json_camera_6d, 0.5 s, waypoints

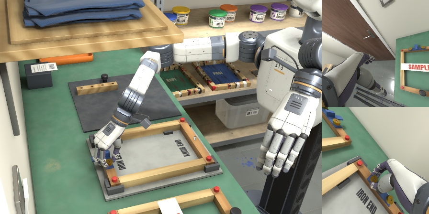R -174 182 1264, -4 83 56, -75 34 -56, 18, tips 15 31 124, 24 64 126, 6 63 125, -10 42 56, -22 41 51. L 240 95 800, -5 83 56, 59 -43 69, 96, tips 15 12 123, 21 -106 124, 4 -106 125, -13 -107 122, -28 -104 102. Base. Camera 924, 5 -83 -56
{"right": {"position": [-0.174, 0.182, 1.264], "rotation": [0.656, 0.446, -0.609, -0.754, 0.340, -0.562], "gripper": 0.018, "thumb": [0.015, 0.031, 0.124], "index": [0.024, 0.064, 0.126], "middle": [0.006, 0.063, 0.125], "ring": [-0.010, 0.042, 0.056], "little": [-0.022, 0.041, 0.051]}, "left": {"position": [0.240, 0.095, 0.800], "rotation": [-0.808, -0.361, 0.466, 0.587, -0.426, 0.688], "gripper": 0.096, "thumb": [0.015, 0.012, 0.123], "index": [0.021, -0.106, 0.124], "middle": [0.004, -0.106, 0.125], "ring": [-0.013, -0.107, 0.122], "little": [-0.028, -0.104, 0.102]}, "base": [0.000, 0.000, 0.000]}

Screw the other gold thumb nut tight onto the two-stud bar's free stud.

{"right": {"position": [-0.174, 0.182, 1.264], "rotation": [-0.333, 0.508, -0.794, -0.942, -0.219, 0.255], "gripper": 0.003, "thumb": [0.017, 0.046, 0.120], "index": [0.023, 0.055, 0.123], "middle": [0.006, 0.058, 0.123], "ring": [-0.010, 0.044, 0.055], "little": [-0.022, 0.042, 0.051]}, "left": {"position": [0.240, 0.095, 0.800], "rotation": [-0.808, -0.361, 0.466, 0.587, -0.426, 0.688], "gripper": 0.096, "thumb": [0.015, 0.012, 0.123], "index": [0.021, -0.106, 0.124], "middle": [0.004, -0.106, 0.125], "ring": [-0.013, -0.107, 0.122], "little": [-0.028, -0.104, 0.102]}, "base": [0.000, 0.000, 0.000]}
